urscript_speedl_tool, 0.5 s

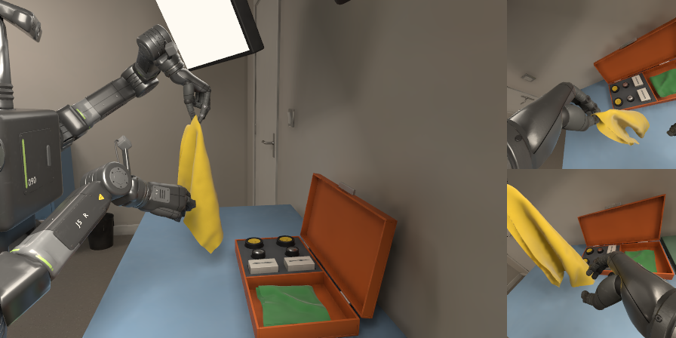R -198 253 811, -11 58 81, 99 0 14, 32, tips 15 23 124, 24 71 126, 7 71 125, -10 40 66, -22 39 59. L -156 45 962, 0 100 0, -90 0 -44, 0, tips 15 -38 126, 25 -50 125, 6 -49 127, -10 -41 62, -21 -40 56. Base. Camera 1267, 0 19 98, 100 0 0

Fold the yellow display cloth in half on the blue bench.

speedl(in_tool([0.000, 0.000, 0.000, 0.00, 0.00, 0.00]), a=5) # right
rq_move(170) # right
set_thumb([0.000, 0.000, 0.000]) # right
set_index([0.000, 0.000, 0.000]) # right
set_middle([0.000, 0.000, 0.000]) # right
set_ring([0.000, 0.000, 0.000]) # right
set_little([0.000, 0.000, 0.000]) # right
speedl(in_tool([0.000, 0.000, 0.000, 0.00, 0.00, 0.00]), a=5) # left
rq_move(255) # left
set_thumb([0.000, 0.000, 0.000]) # left
set_index([0.000, 0.000, 0.000]) # left
set_middle([0.000, 0.000, 0.000]) # left
set_ring([0.000, 0.000, 0.000]) # left
set_little([0.000, 0.000, 0.000]) # left
set_base([0.000, 0.000, 0.000])
